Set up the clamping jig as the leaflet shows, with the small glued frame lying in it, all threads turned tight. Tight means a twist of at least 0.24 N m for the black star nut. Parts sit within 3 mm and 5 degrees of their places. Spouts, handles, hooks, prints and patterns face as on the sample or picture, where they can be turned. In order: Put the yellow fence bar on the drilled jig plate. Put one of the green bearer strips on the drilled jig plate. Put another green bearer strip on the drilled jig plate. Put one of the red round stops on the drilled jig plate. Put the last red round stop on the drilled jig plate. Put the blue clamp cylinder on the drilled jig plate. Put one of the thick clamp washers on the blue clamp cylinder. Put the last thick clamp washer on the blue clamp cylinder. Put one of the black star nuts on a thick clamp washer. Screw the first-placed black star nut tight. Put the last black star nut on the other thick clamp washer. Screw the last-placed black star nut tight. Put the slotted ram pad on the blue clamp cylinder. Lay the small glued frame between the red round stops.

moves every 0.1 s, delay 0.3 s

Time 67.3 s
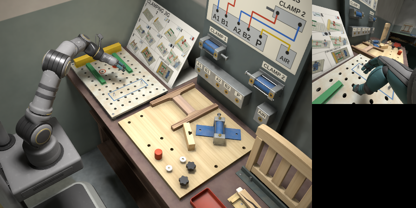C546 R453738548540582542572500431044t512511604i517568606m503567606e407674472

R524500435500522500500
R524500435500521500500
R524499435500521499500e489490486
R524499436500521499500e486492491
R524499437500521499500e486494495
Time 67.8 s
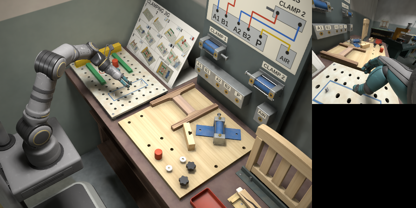C546 R464738520551581528547501412044t512511604i517568606m503567606e405667462

R524499437500522500500e492496496
R524500436500522500500e497497496
R524500436499521500500e502499496
R524500436499521499500
R525500436499521499500
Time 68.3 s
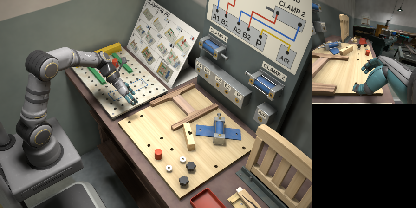C546 R473738496557581513521500402044t512511604i517568606m503567606e401664457

R525500436500521499500
R525501437500521499500
R524503437500521499500
R523507441499520500500
R520511447499518500500
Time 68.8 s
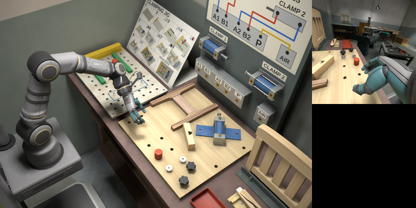C546 R485738465559580492487500401044t512511604i517568606m503567606e403664455

R515515462499513500500
R509516477
R504513490500503499500
hold
R500503499
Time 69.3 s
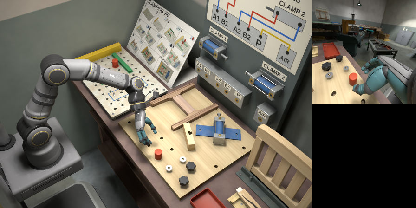C546 R494742441555580476460500408044t512511604i517568606m503567606e412668456

hold
hold
hold
hold
hold
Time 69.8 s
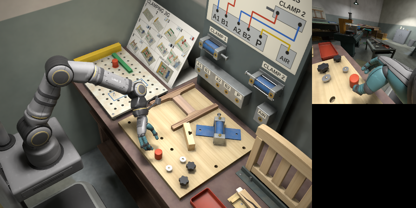C546 R495745438555580475458500409044t512511604i517568606m503567606e414669456

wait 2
R504502496
R508504491
R512505487
R513507486
R509511490
R505517494
R502521498e507509511
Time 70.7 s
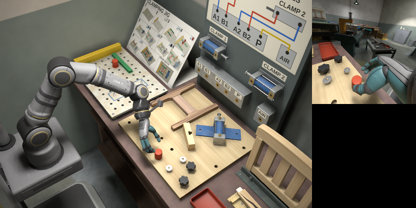C546 R498747436555580475458500409044t512511604i517568606m503567606e416670456

R501522500e506511515
R500517501e503509514
R500511500e502506509
R500505500
hold
